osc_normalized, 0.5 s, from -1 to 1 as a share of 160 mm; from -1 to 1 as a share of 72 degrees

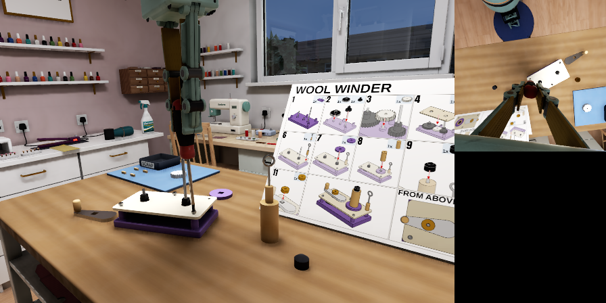R 604 15 219, -1 0 -100, 44 90 0, 31. Base. Camera 208 -296 270, 84 49 -22, 50 -87 -4

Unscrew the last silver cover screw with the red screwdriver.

[-0.001, -0.004, 0.000, 0.004, -0.002, 0.205, 1.00, 0.000, 0.000, 0.000]
